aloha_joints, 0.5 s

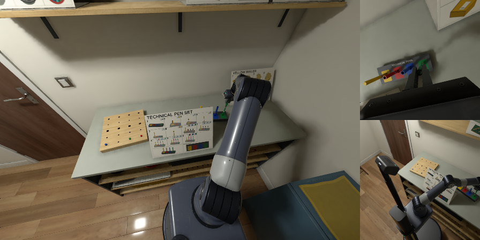R joints 32 59 48 9 56 -30, 646 -330 1001, 31 -4 -95, -11 -99 0, 13. Torso joints 576. Base. Head -9 49. Camera 18 140 1598, 64 -11 -76, -16 -99 0
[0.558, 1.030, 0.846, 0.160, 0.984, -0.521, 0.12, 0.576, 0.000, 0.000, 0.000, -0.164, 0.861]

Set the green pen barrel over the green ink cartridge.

[0.559, 1.047, 0.859, 0.164, 0.955, -0.528, 0.00, 0.576, 0.000, 0.000, 0.000, -0.163, 0.861]
